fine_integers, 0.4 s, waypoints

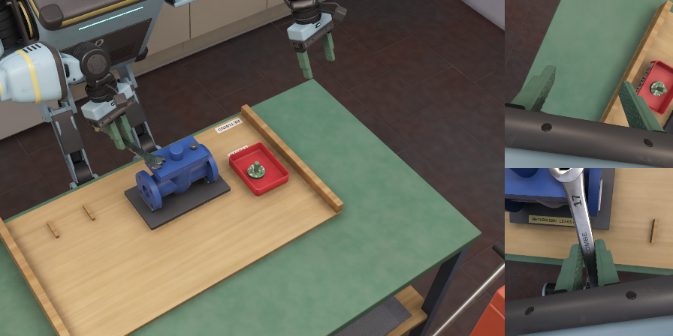R 435 -120 155, 37 10 -92, 30 -95 1, 17. L 519 371 227, 38 11 -92, 26 -97 -1, 80. Base. Camera 1468 -558 1341, -52 41 -75, 57 82 5
43543,-11978,15482,-29995,-4626,-5991,1719,51912,37078,22653,-29930,-3886,-6144,8001,0,0,0

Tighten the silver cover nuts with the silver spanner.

43167,-9237,15452,-30768,-693,-6274,0,51924,37091,22645,-29939,-3886,-6138,8001,11,19,6
